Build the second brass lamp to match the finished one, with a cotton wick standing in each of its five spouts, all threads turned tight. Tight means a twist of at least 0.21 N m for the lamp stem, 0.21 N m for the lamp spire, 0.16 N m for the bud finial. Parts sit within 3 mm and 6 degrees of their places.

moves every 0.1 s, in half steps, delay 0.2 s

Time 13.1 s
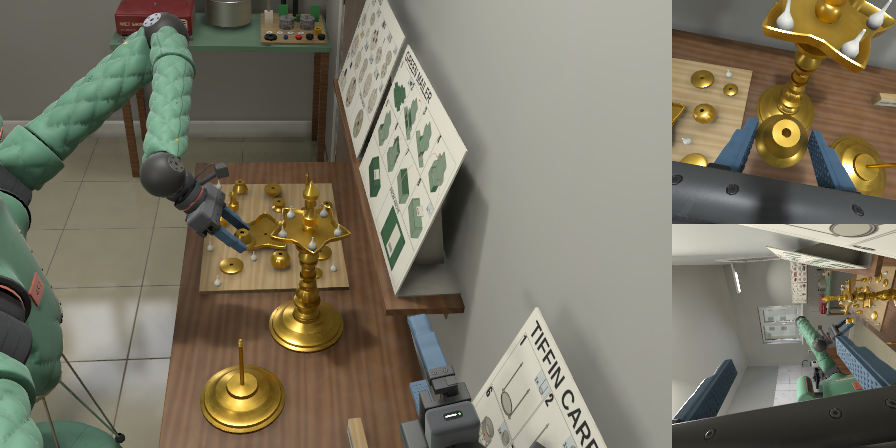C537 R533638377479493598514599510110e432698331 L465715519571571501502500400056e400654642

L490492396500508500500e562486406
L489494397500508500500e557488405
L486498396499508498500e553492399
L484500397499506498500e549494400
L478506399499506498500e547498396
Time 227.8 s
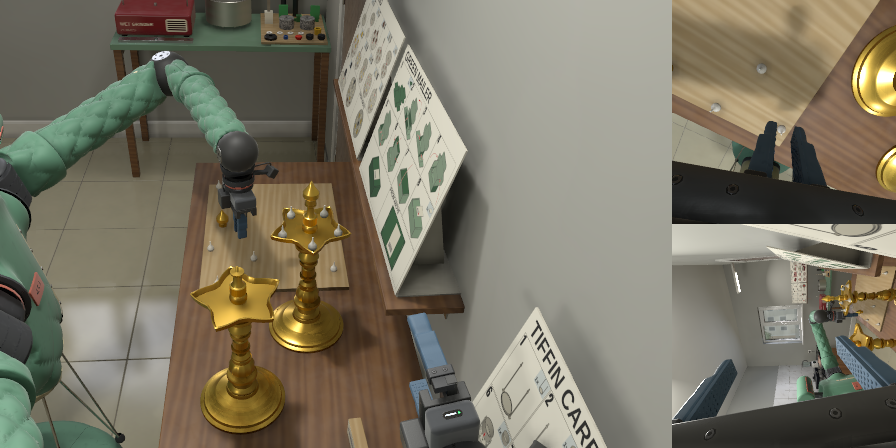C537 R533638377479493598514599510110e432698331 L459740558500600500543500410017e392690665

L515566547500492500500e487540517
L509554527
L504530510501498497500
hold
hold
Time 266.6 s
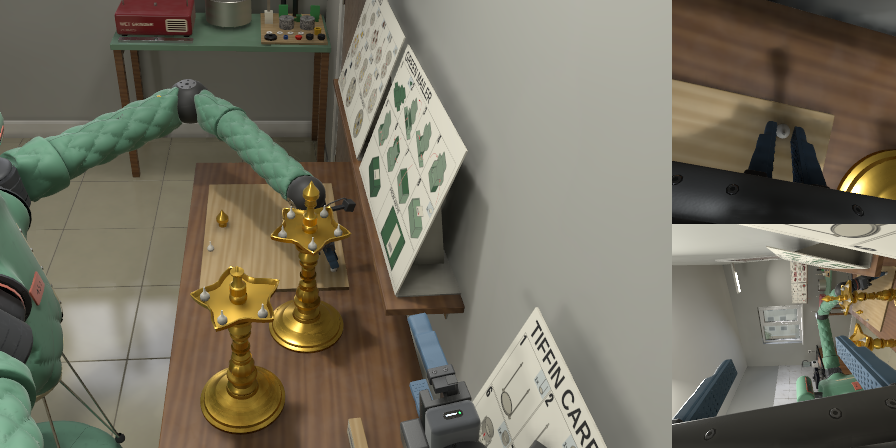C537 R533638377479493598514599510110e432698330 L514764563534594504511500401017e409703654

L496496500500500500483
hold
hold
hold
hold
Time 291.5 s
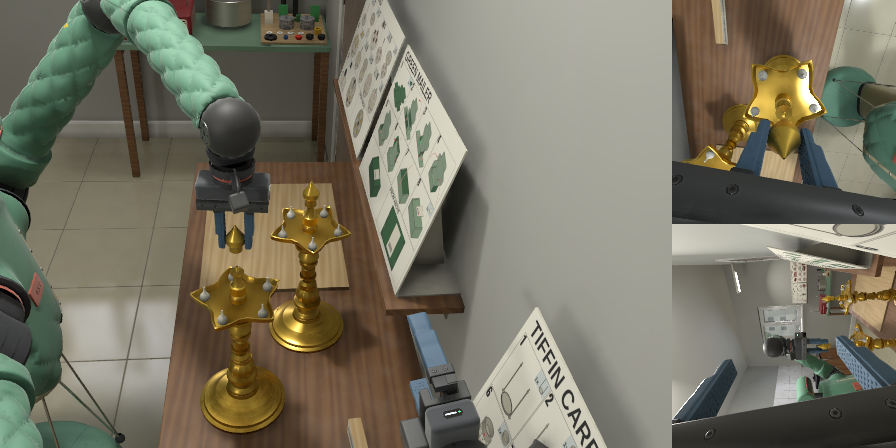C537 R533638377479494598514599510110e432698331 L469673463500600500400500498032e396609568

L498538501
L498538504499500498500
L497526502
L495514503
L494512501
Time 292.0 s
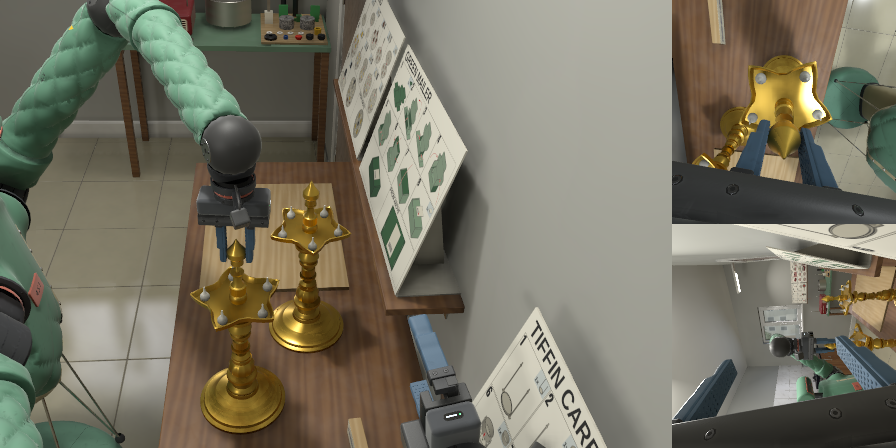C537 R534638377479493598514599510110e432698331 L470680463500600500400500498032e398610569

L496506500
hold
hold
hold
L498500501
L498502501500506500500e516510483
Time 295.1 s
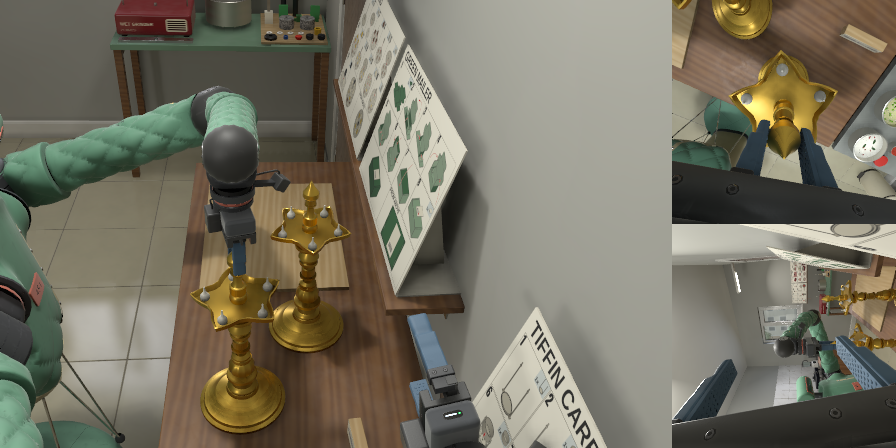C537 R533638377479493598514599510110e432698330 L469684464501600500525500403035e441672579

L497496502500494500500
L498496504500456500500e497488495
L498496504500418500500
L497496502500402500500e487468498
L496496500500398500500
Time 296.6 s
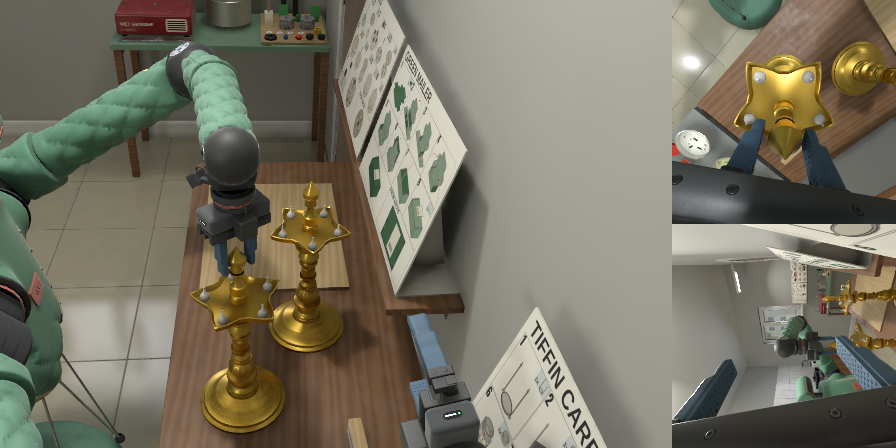C537 R533638377479493598514599510110e432698331 L469684463500600501563500578042e427645582

L497496502499398498500e473456479
L497496502498400501500
L497496502498400501500e470456474
L498496501499398498500
L497496502499396498500e466452467
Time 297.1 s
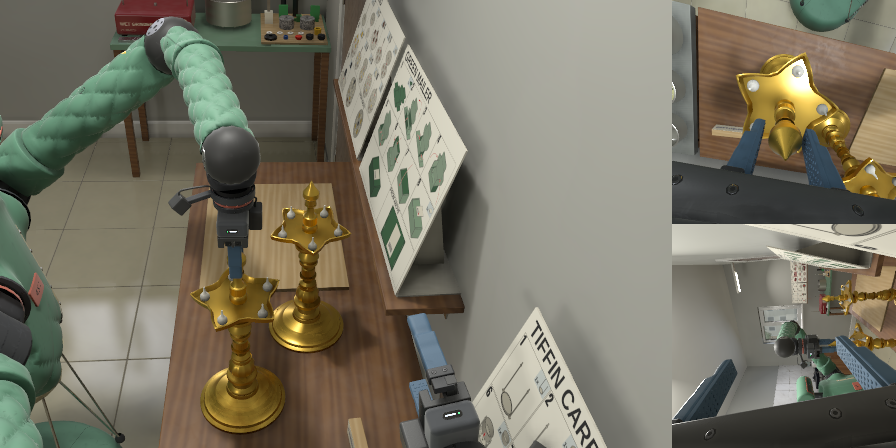C537 R533638377479493598514598510110e432698331 L469684463500600500483500599042e420634581

L497496502500400500500
L497496502500398500500e466458460
L496498500499398498500
L497496502499398498500e459458452
L497496502500404500500
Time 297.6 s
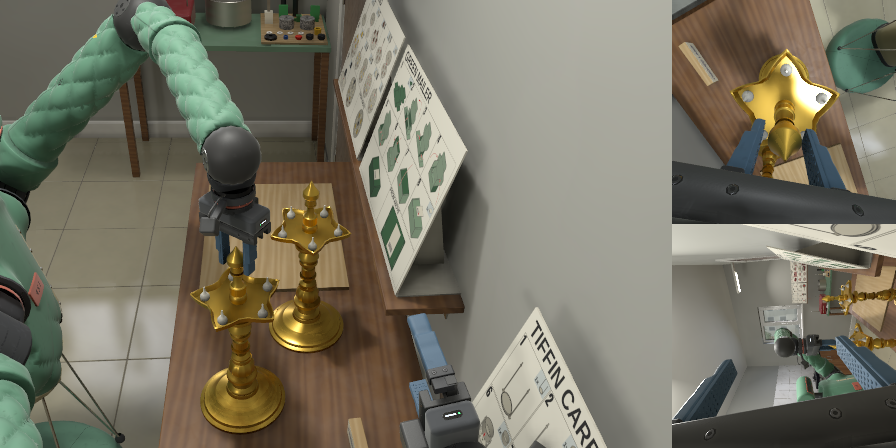C537 R533638377479493598514599510110e432698331 L469684463500600500406500533042e405617573

L497496502500440500500
L498498501499480498500
hold
L498496504500500500460
L496496500500500500460
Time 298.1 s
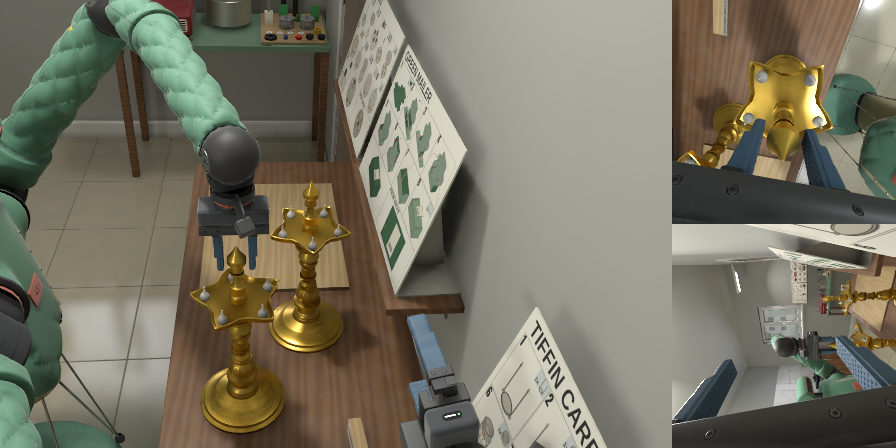C537 R533638377479493598514599510110e432698331 L470684463501600500401501488042e398611569

L496496500500502500460
hold
L497498502500500500500
hold
hold
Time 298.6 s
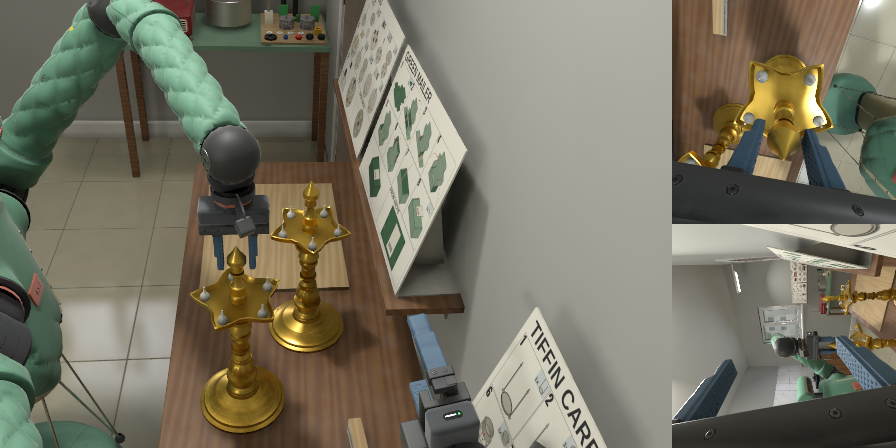C537 R533638377479493598514599510110e432698331 L469684463500600500401500488042e398611569

L497496502500500500490
L497496502500500500490
L497496502500500500490
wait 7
L497494502
hold
hold
L497494502500542500500e532524502
L497494502500586500500
L497494502500602500500e565558521
L497494502500602500500
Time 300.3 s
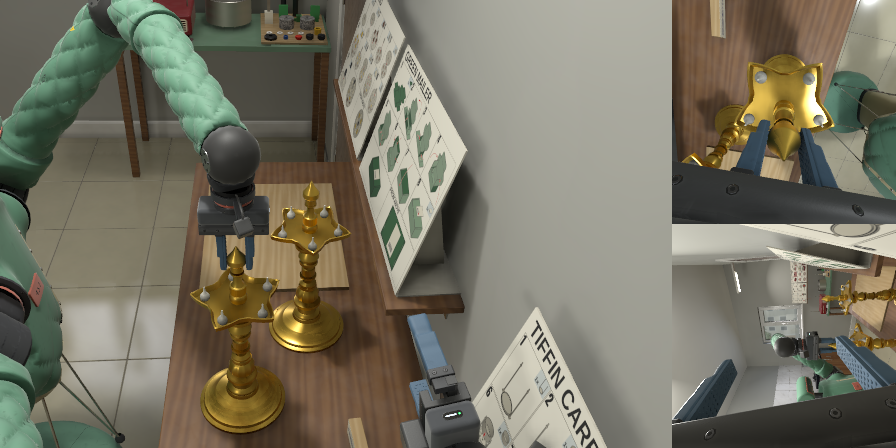C537 R533638377479493598514598510110e432698331 L469684463500600500400500509032e403615572

L497494502500602500500e562564516
L497494502498600501500e558562511
L498494501500602500500
L498494501500602500500e555562502
L498494501500602500500
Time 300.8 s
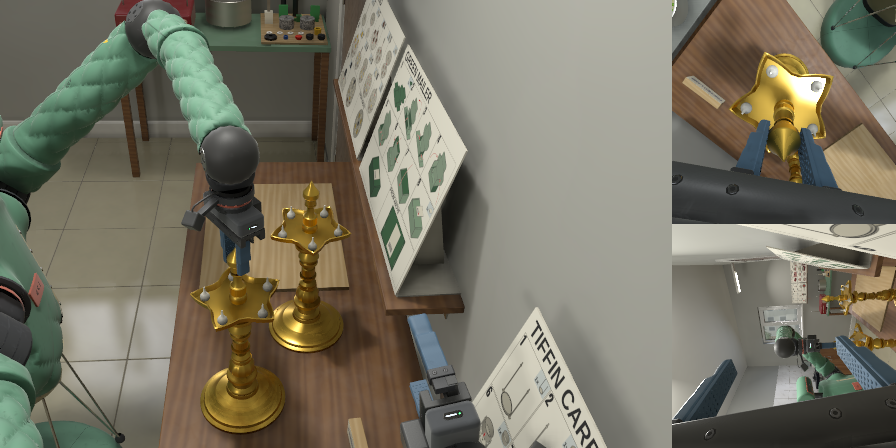C537 R533638377479493598514599510110e432698331 L469684464500600500450500586032e416629580

L498494501500604500500e549562496
L498494501500602500500
L497494499500602500500e544560492
L497494499500600500500
L497494499500602500500e538556486
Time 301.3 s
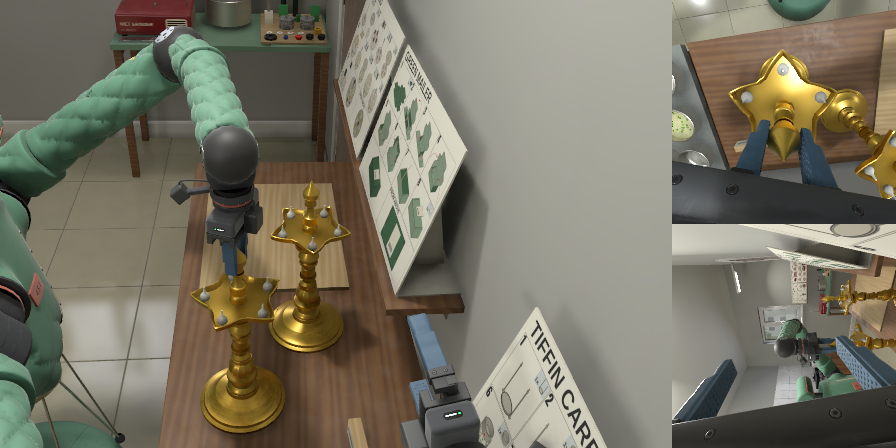C537 R533638377479493598514599510110e432698331 L469684464500600500534500594032e424641583

L497494499500602500500
L497496499502604499500e533552482
L497494499500604500500
L496494498500604500500e531552481
L496494498500602500500
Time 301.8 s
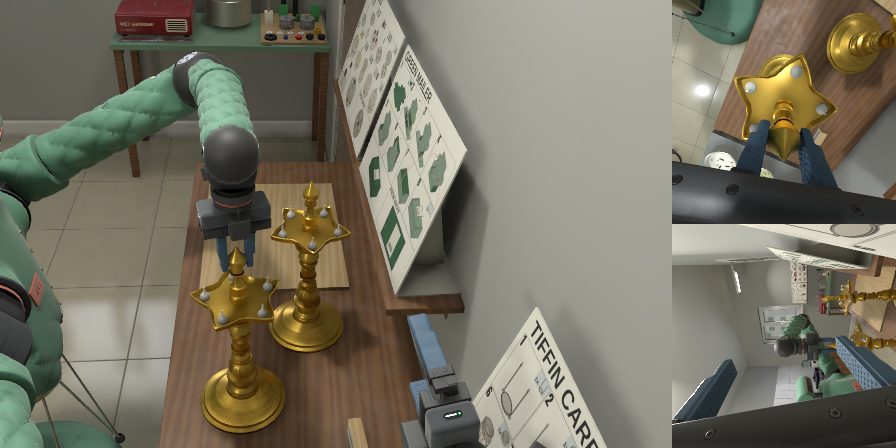C537 R533638377479493598514599510110e432698331 L469684464500600500596500528032e433654583

L496496498500602500500e525546480
L496496498500604500500
L495496499500604500500e520536479
L495496499500600500500e504506488
L495496499500594500510e503504486
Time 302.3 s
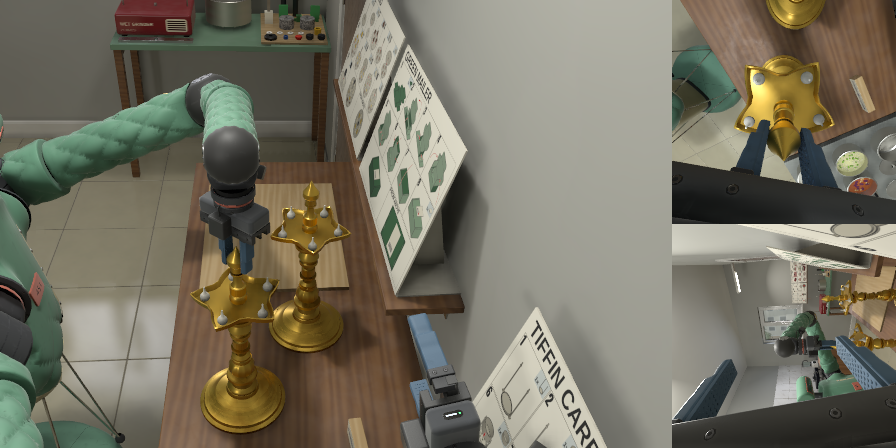C537 R533638377479493598514599510110e432698330 L470684464500600500570500429032e439667581

L495496499500562500500
L495494499500524500500
L496496500
L497498502500496500500
L497498502500462500500
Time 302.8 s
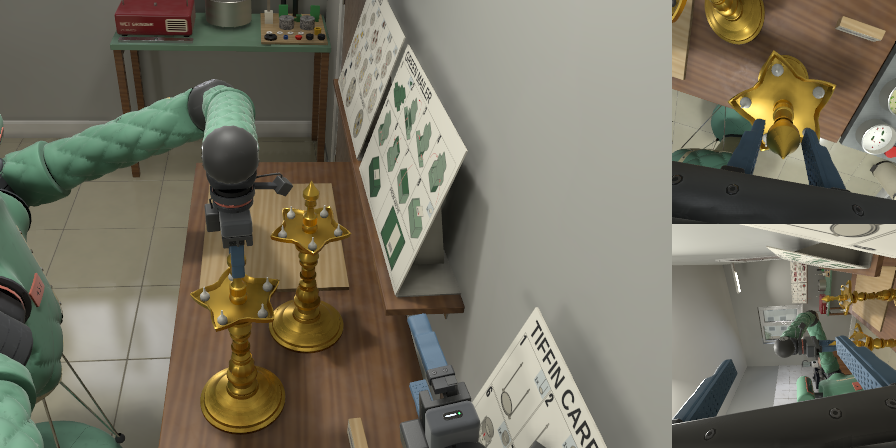C537 R533638377479493598514599510110e432698331 L469684463501600500523500403042e439667580

L497496502500422500500e491476494
L496496500500400500500
L496496500498398501500e485464495
L498498501497398499500
L499496503499398498500e481460493
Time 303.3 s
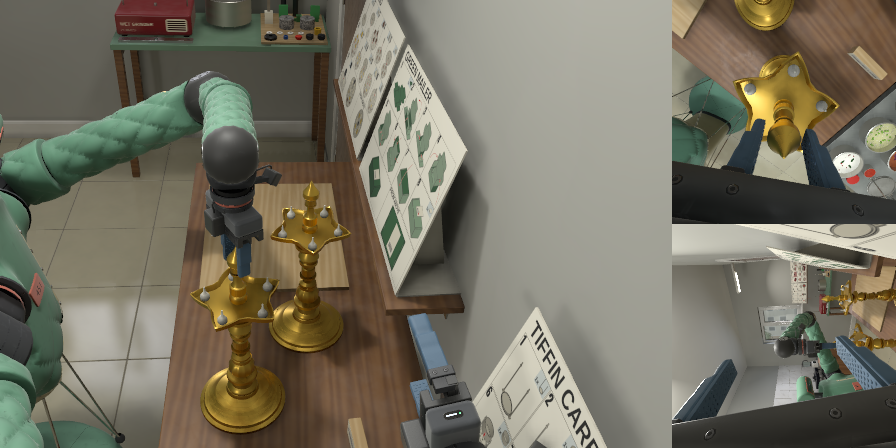C537 R533638377479493598514599510110e432698331 L469684464500600501565500424042e437662581

L497496502500398500500
L496496500500396500500e478458487
L497498502498398501500
L497496502498400501500e477460486
L497496502499398498500
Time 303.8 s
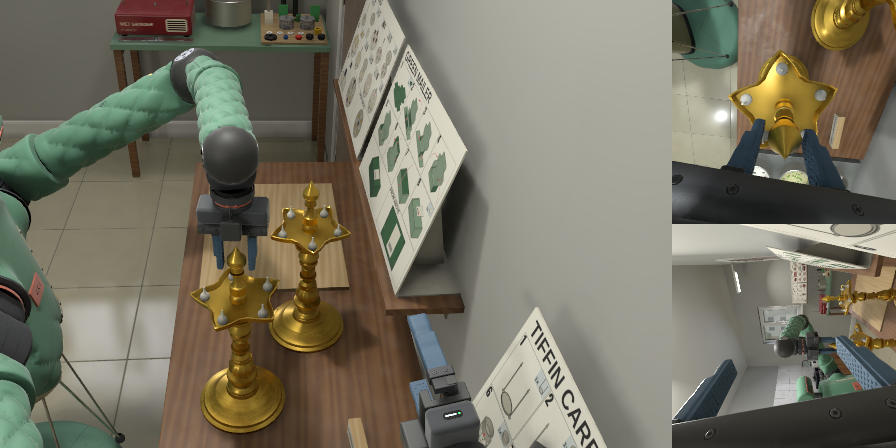C537 R533638377479493598514599510110e432698331 L469684463500600500599499511042e430649582

L497494502499398498500e474454481
L497496502500398500500
L498496501500398500500e473458474
L498498501500396500500
L497496502499398498500e468456470
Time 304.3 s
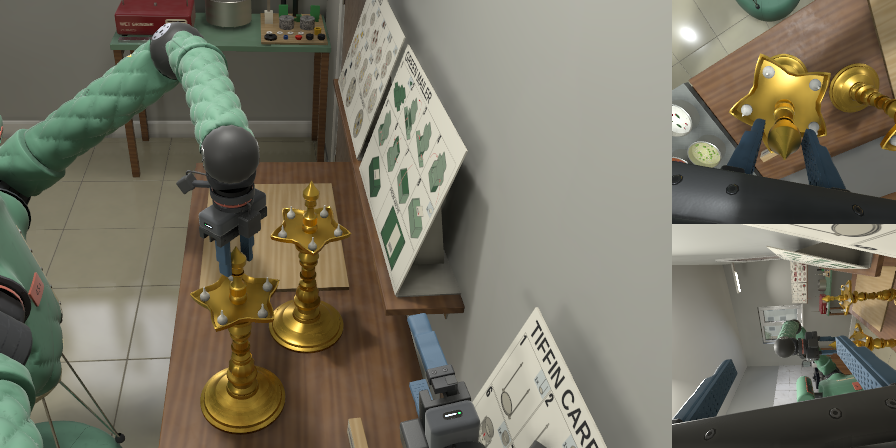C537 R533638377479493598514598510110e432698330 L469684464500600500549500587042e421636581

L497496502499400498500e466454467
L497494502497398499500e464454464
L496496500497400499500
L497498502500396500500e463458455
L498498501500398500500
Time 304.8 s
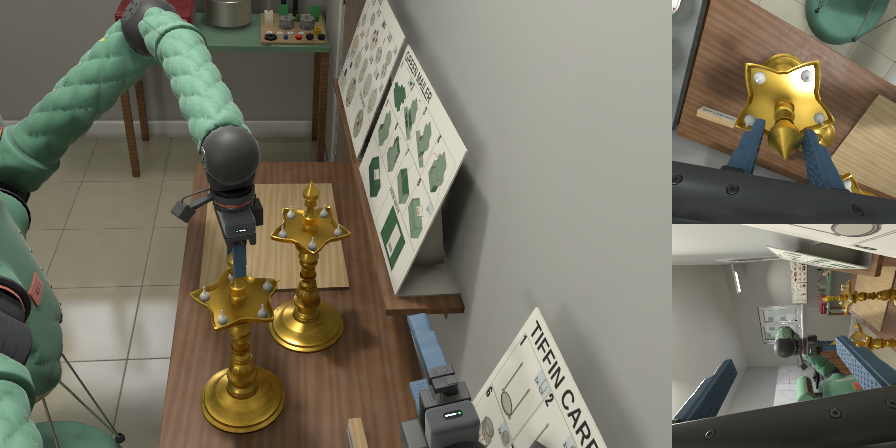C537 R533638377479493598514599510110e432698331 L469684464500600500448500585042e407619575

L498496501499400498500e460460447
L497496502499398498500
L494496501500404500500e462468441
L497496502500438500500
L498496501500474500500
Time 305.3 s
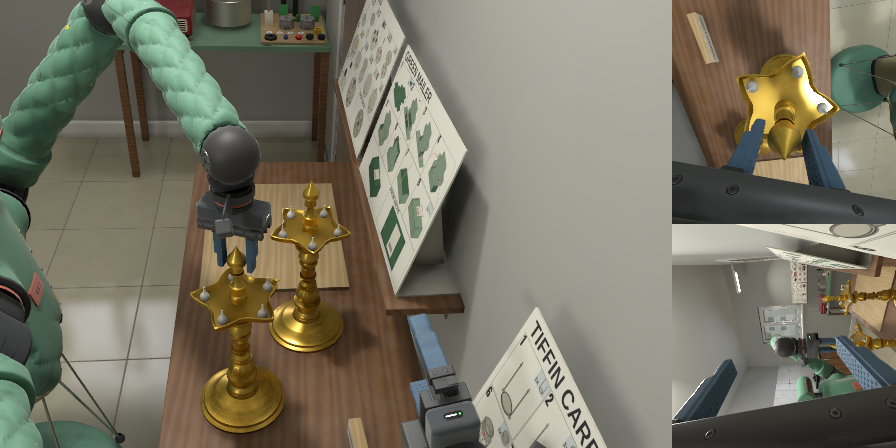C537 R533638377479493598514599510110e432698331 L469684463500600500400500508042e392606564

hold
L498498504499502498460
L497498502499502498460
L496496500500500500462
hold
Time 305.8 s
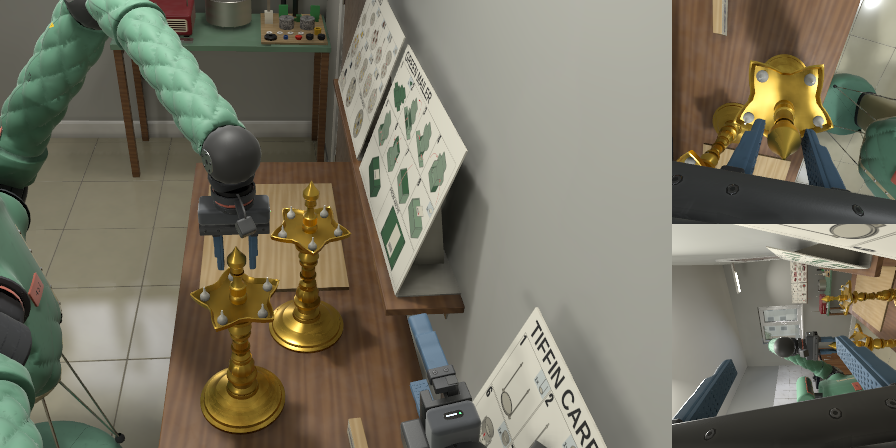C537 R534638377479493598514599510110e432698331 L470684464500600500401500488038e391605562

hold
hold
L496496500500544500500e539526507
L496496500500586500500
L496496500500604500500e573558535
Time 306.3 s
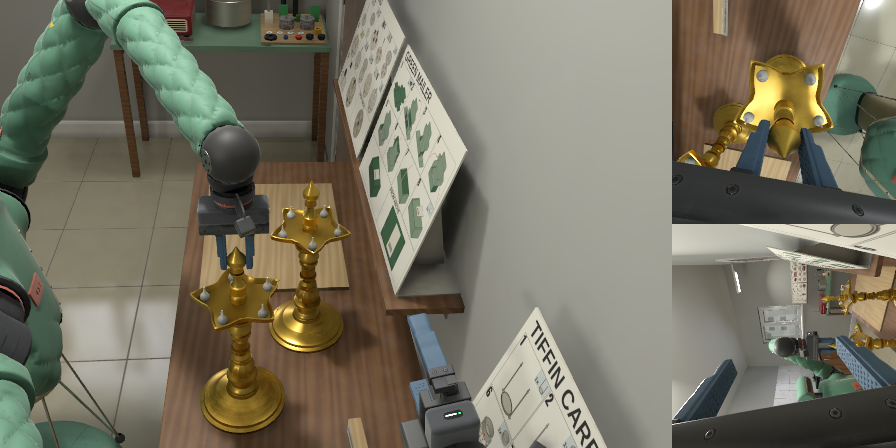C537 R533638377479493598514599510110e432698331 L469684464501600500400501491032e391605562

L496496500498602501500e569560528
L496496500499602503500
L496496500501604502500e569564521
L496496500500606500500
L496496500501604502500e561564512
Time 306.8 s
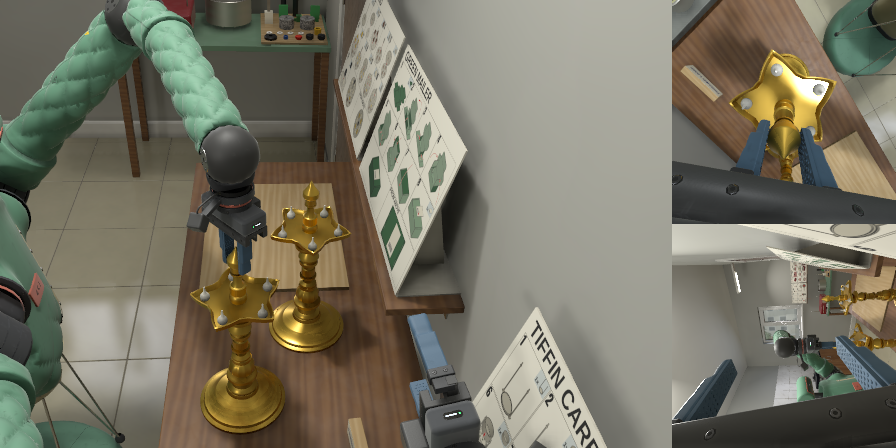C537 R533638377479493598514599510110e432698331 L469684464501600500434500575032e404616573

L496496500501602502500
L496496500501602502500e556564503
L497498499501604502500
L497498499500604500500e550562498
L497498499500604500500
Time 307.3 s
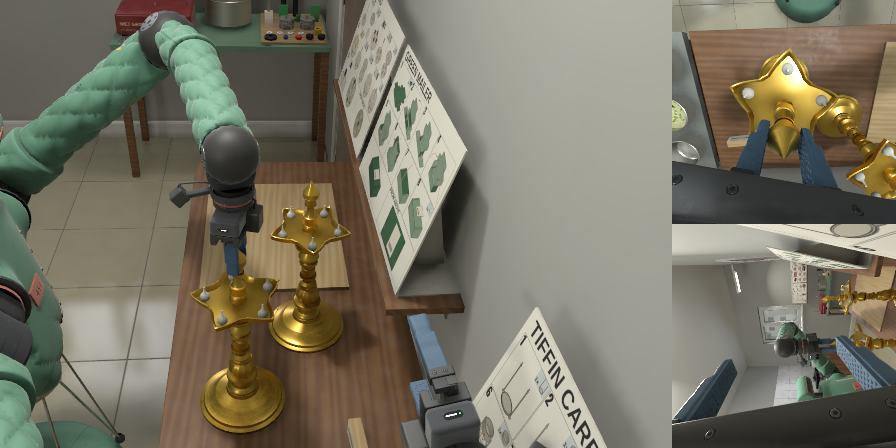C537 R533638377479493598514599510110e432698331 L469684464500600500533500594032e420634581

L497498499500602500500e545560493
L496498500500602500500
L496498500500602500500e540558489
L497498499500606500500
L497498499500604500500e536558485
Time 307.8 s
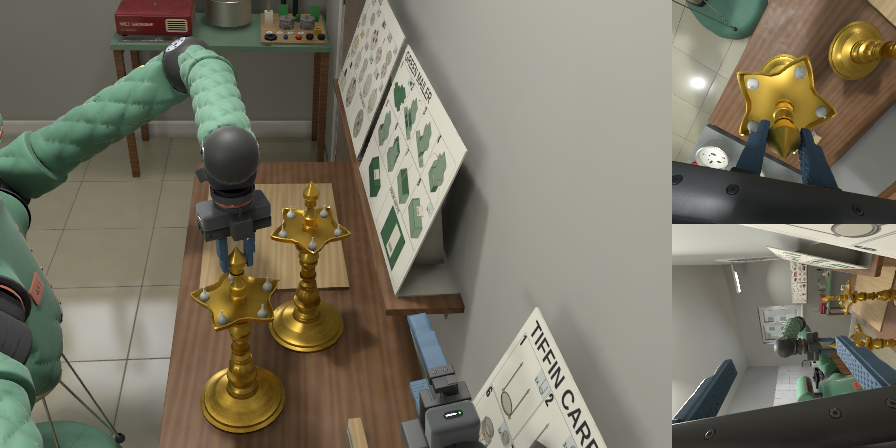C537 R533638377479493598514599510110e432698330 L469684464500600500597500526032e429648583

L497498499500602500500
L496498500500602500500e530554484
L496498500500604500500
L496498500500604500500e528552481
L496498500500602500500
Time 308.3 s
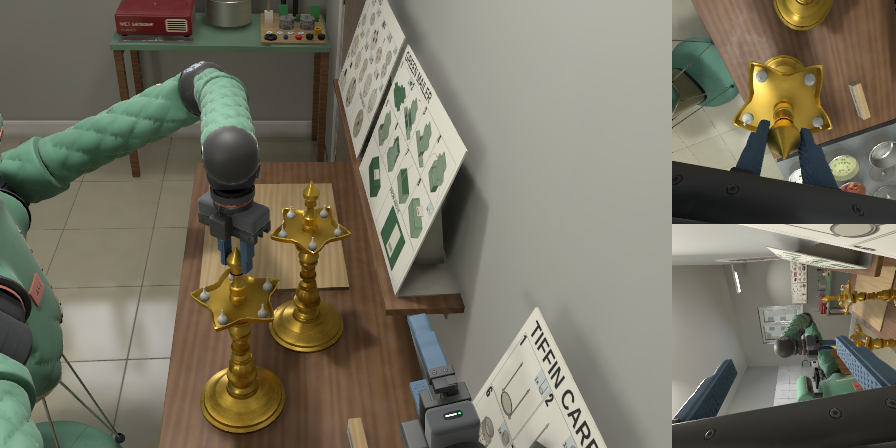C537 R533638377479493598514599510110e432698331 L469684464501600500582500443032e435658582

L496498500500602500500e524544478
L496498500501602502500e508510486
L496498500501596502510e503500486
L496498500500562500500
L496498500500522500500
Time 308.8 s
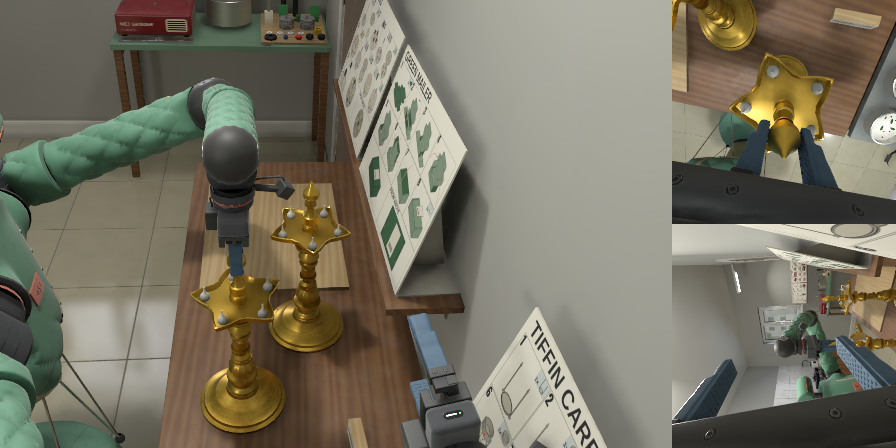C537 R533638377479493598514599510110e432698330 L469684464500600500493500400033e439666581

L498496501
L498496501500494500500
L497496502500460500500
L497498502500420500500e489470493
L497496502500400500500
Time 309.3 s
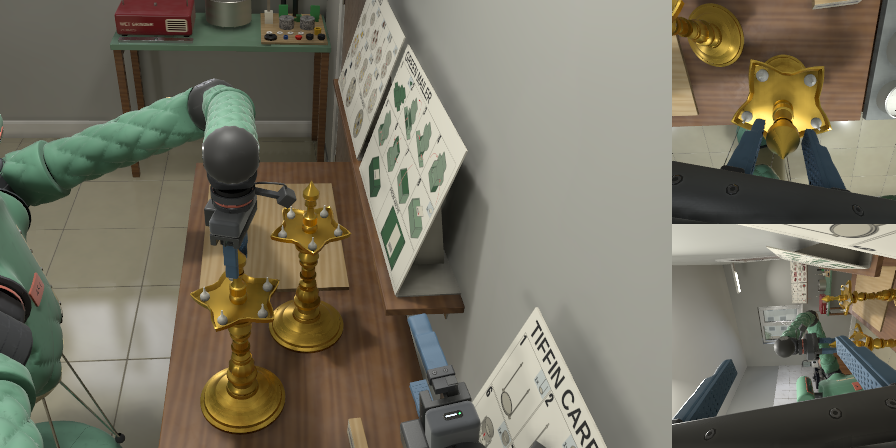C537 R533638377479493598514599510110e432698330 L469684463500600500489500401042e439667581

L497496502500394500500e482460494
L497496502500398500500
L497496502499398498500e483462492
L497498502499394498500
L497496502500394500500e478458487
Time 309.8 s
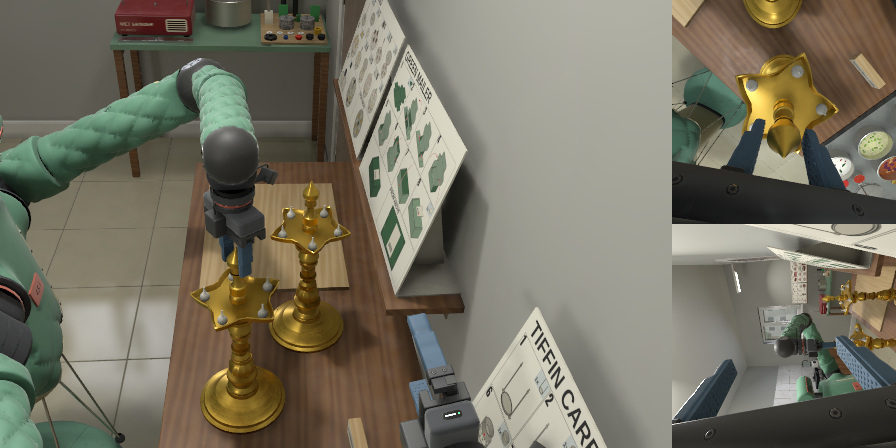C537 R533638377479493598514599510110e432698330 L469684464500600500572500431042e434656582

L497496499498396501500
L497496499497396499500e476456484
L497496502500394500500
L495494503500396500500e471454480
L497496502499396498500
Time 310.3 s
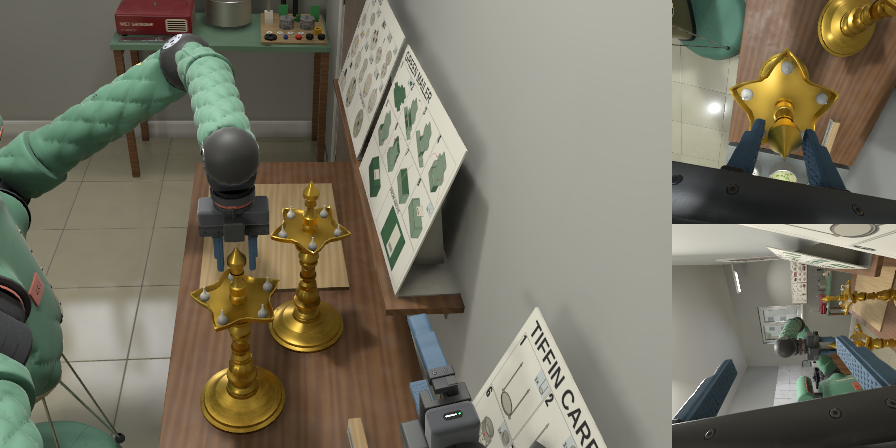C537 R533638377479493598514599510110e432698330 L469684463500600500597500523042e426643582

L498496501499398498500e470456474
L498498501498398501500e468454470
L497496502498396501500
L497496502500394500500e465456463
L497496502499394498500
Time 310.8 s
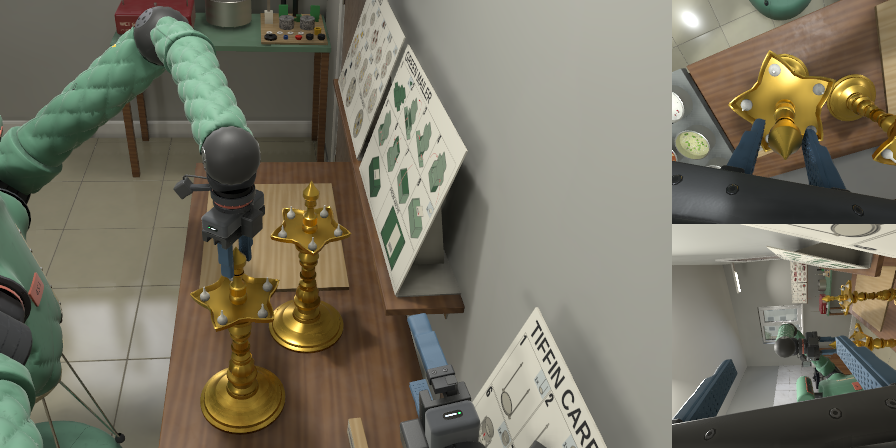C537 R533638377479493598514599510110e432698331 L469684464500600500536500593042e415628579

L496496500499396498500e461456456
L497496502500398500500e460456450
L498496501500394500500
L498496501499394498500e460462442
L497498502499398498500e455462438
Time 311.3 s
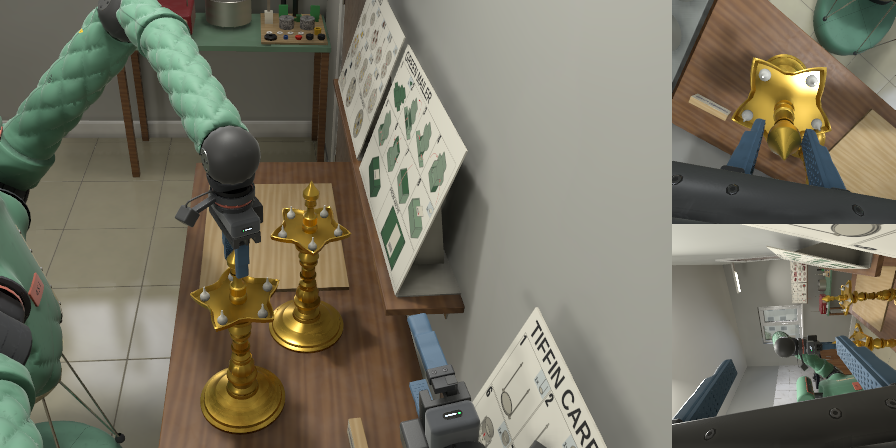C537 R533638377479493598514598510110e432698331 L469684464500600500434500575042e399611569

L497496502499398498500
L497496502500398500500e460470431
L497496502500404500500
L497496502499434498500e490494461
L497498502499470498500
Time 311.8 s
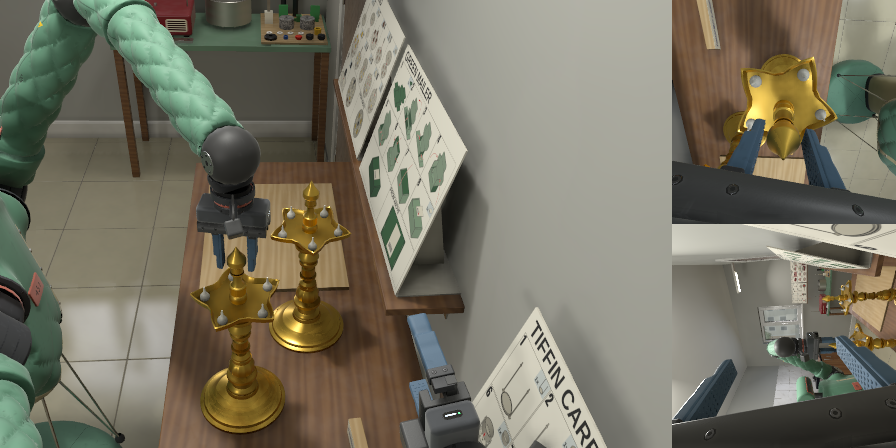C537 R533638377479493598514599510110e432698331 L469684464500600500400500499042e387602558

hold
L498498501500502500460
L496498500500502500460
L496496500500500500460
hold
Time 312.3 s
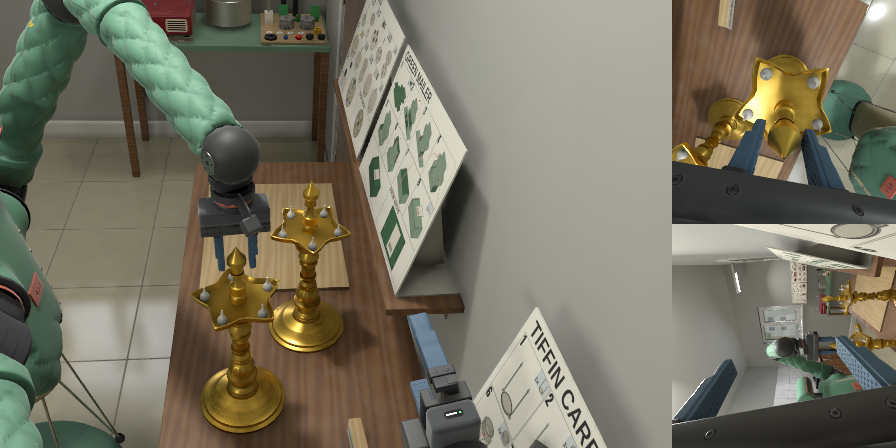C537 R533638377479493598514599510110e432698331 L469684464501600500402501478032e383600555

hold
hold
L496496500500544500500e543526513
L496496500500588500500e568544538
L497496502500606500500e578552546
L496496500500606500500e577556542
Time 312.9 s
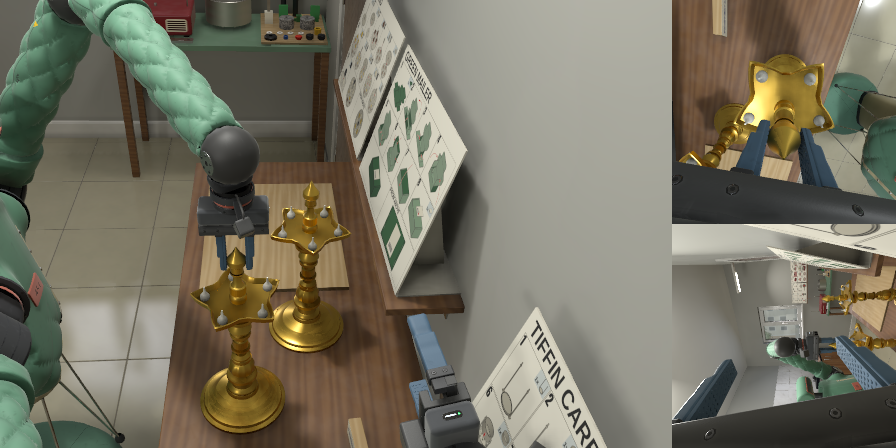C537 R533638377479493598514598510110e432698331 L469684464501600500400501499032e385601557

L496496500500606500500e577558537
L496496500499606503500e574562532
L496496500499606503500
L496496500501606502500e570566523
L497496499500604500500e565562514
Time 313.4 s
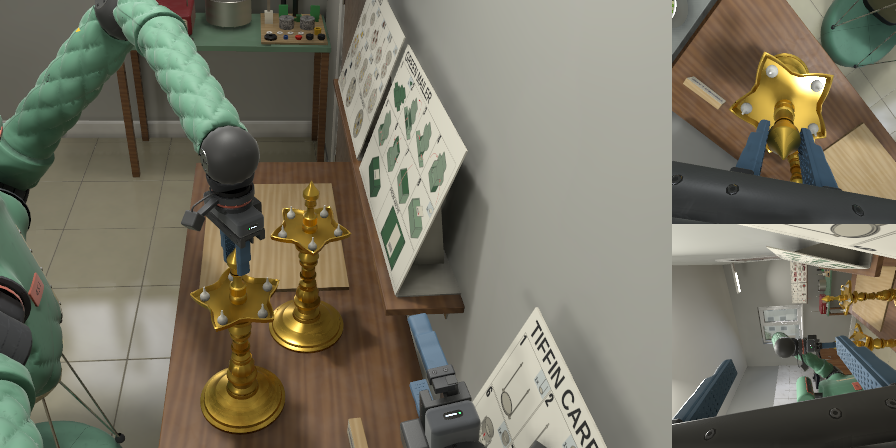C537 R533638377479493598514599510110e432698331 L469684464501600500453500588032e404616573

L497496499500606500500
L497496499501606502500e562568509
L497498499501604502500
L497498499500604500500e552562501
L497498499500604500500
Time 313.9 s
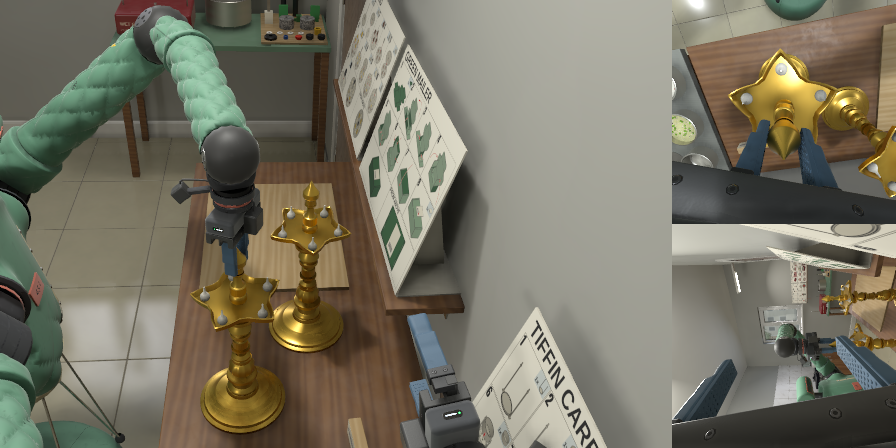C537 R533638377479493598514599510110e432698331 L469684464500600500547500588032e418631580

L497498499500606500500e546562495
L497498499500606500500
L497498499500602500500e541560491
L497498499500604500500
L497498499500604500500e538558489
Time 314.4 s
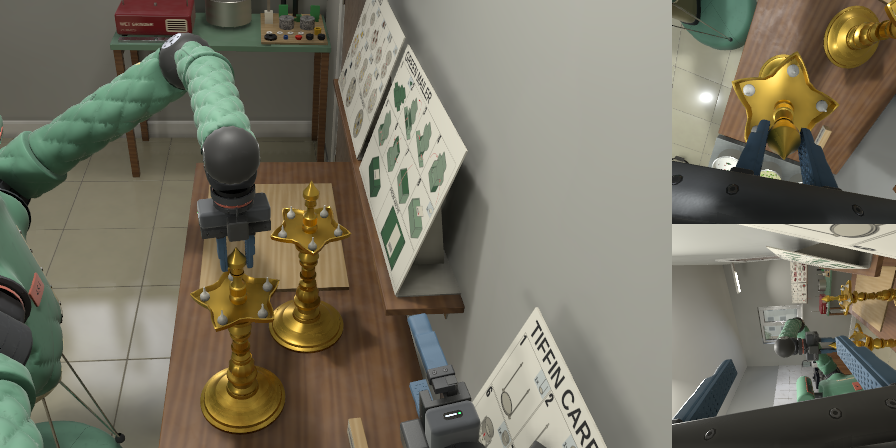C537 R533638377479493598514599510110e432698331 L469684464500600500599500510032e428645583

L497498499500606500500
L496498500500606500500e534556486
L496498500500604500500
L496498500500608500500e531554481
L496498500500604500500
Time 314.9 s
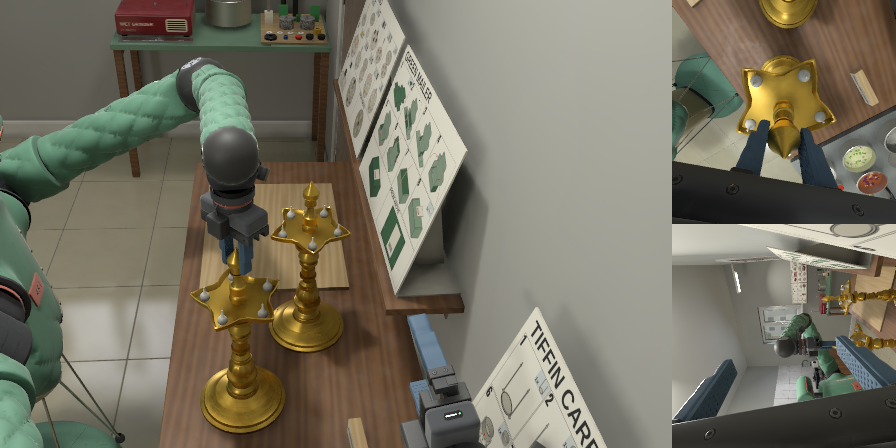C537 R533638377479493598514599510110e432698330 L469684464501600500563500423032e435659582

L496498500501606502500e525550480
L496498500501606502500
L496498500500604500500e521544478
L496498500500598500510
L496498500500562500500
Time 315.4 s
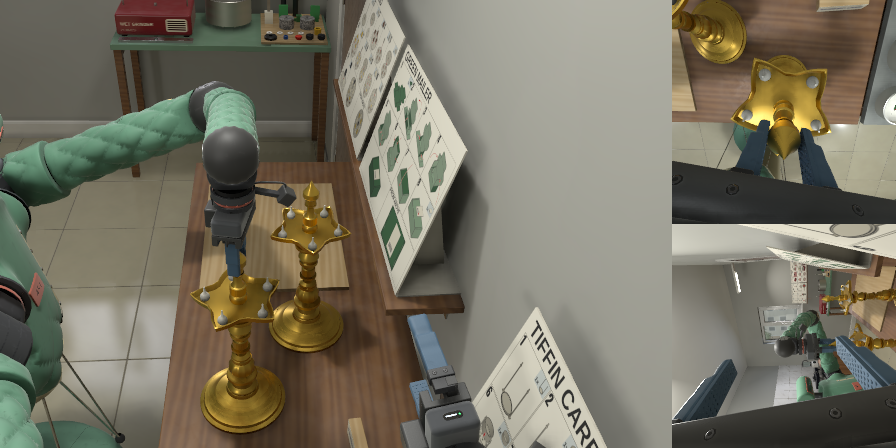C537 R533638377479493598514599510110e432698330 L469684464501600500472500404032e441670580

L496498500500524500500
hold
L497496502500492500500
L497496502500454500500e496486493
L498496501500416500500
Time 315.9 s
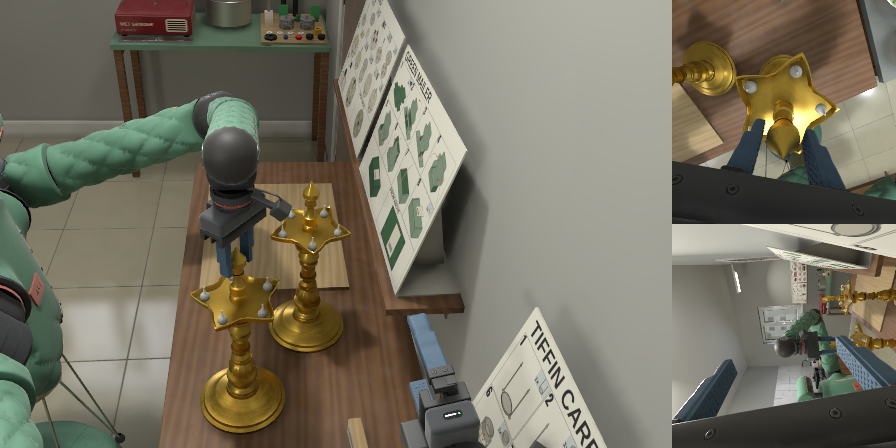C537 R533638377479493598514599510110e432698330 L469684464500600500446500416042e442673579

L497496502500396500500e487466498
L497496502500394500500
L497496502500394500500e486464497
L497498499500392500500
L498496501499394498500e482460494
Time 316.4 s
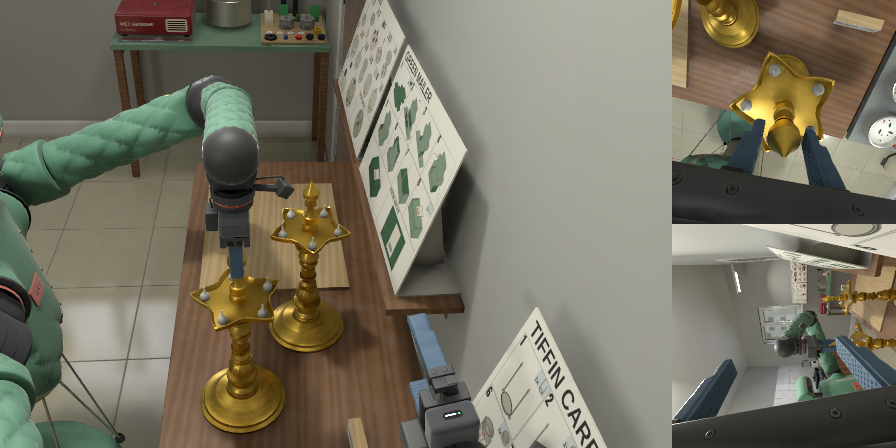C537 R533638377479493598514599510110e432698330 L469684464500600500525500403042e439665581

L497496502499394498500
L497496502499394498500e479458492
L496498500498394501500
L496496500498392501500e478458487
L498496501500392500500
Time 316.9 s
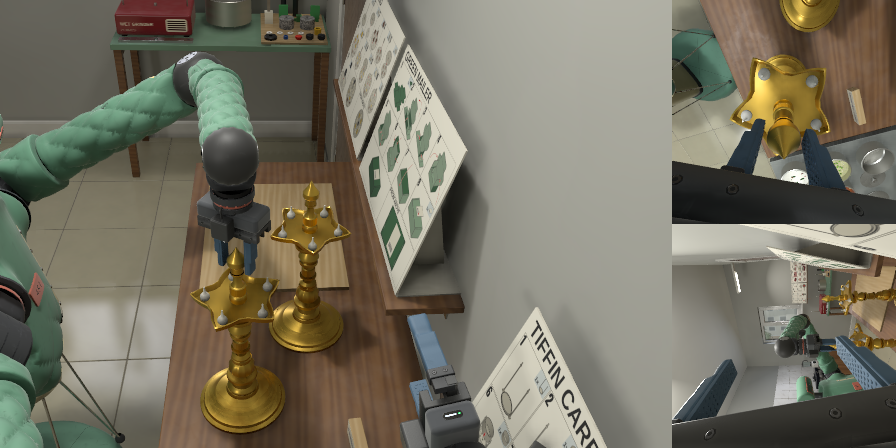C537 R533638377479493598514599510110e432698331 L469684464500600500598500478042e431650583

L497496502499394498500e473454483
L497496502499396498500
L497494502500394500500e470454478
L497496502498394501500
L497496502497392499500e467452473
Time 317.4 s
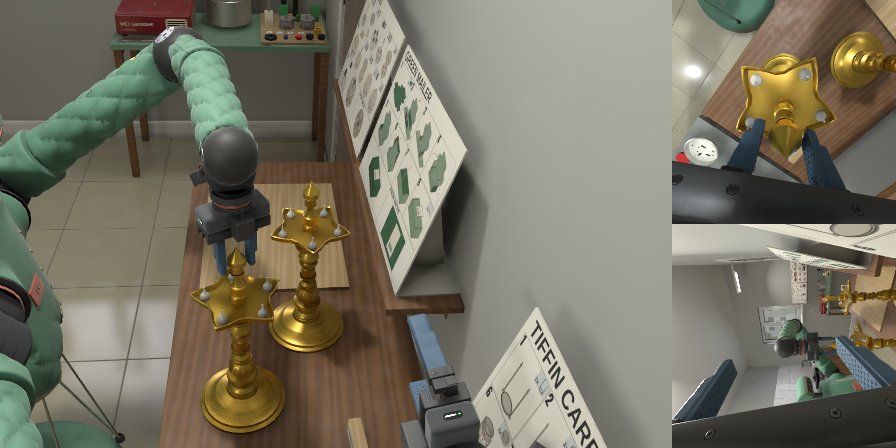C537 R533638377479493598514599510110e432698331 L469684463501600500578499563042e423639582

L498498501499392498500
L497496502500396500500e465454463
L497498502500394500500
L497496502499392498500e461452456
L497496502499394498500e459454452
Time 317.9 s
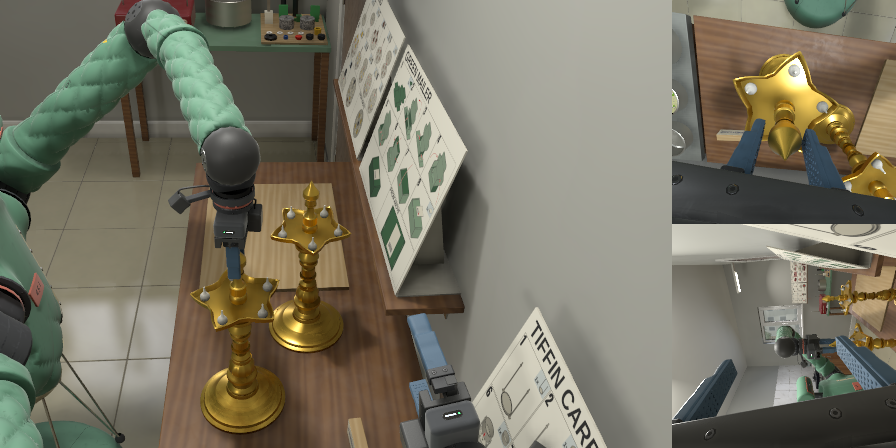C537 R533638377479493598514599510110e432698331 L469684464500600500489500599042e412624577

L497496502497394499500e460458450
L498498501498394501500
L498496501500394500500e460462438
L498496501500392500500e452460429
L496496500499392498500
